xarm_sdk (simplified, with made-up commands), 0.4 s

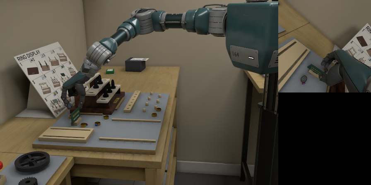R 628 -296 91, 1 -2 -100, 86 -50 1, 25, tips 15 27 124, 24 67 125, 6 67 125, -10 40 66, -22 40 60. Base. Camera 782 802 478, -34 -89 -30, -93 37 -4
arm.set_servo_cartesian([628.1, -296.3, 91.1, 179.3, 0.6, 59.7])
arm.set_gripper_position(218)
arm.move_thumb(14.8, 27.0, 124.2)
arm.move_index(23.9, 66.5, 125.5)
arm.move_middle(6.1, 66.6, 125.2)
arm.move_ring(-9.7, 40.0, 66.0)
arm.move_little(-21.6, 39.5, 59.5)
base.move(0.0, 0.0, 0.0)

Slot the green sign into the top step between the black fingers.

arm.set_servo_cartesian([629.5, -292.2, 68.3, 179.5, 0.1, 59.7])
arm.set_gripper_position(220)
arm.move_thumb(14.8, 26.9, 124.2)
arm.move_middle(6.1, 66.7, 125.1)
arm.move_ring(-9.7, 39.9, 65.9)
arm.move_little(-21.4, 39.5, 59.6)
base.move(0.0, 0.1, 0.0)
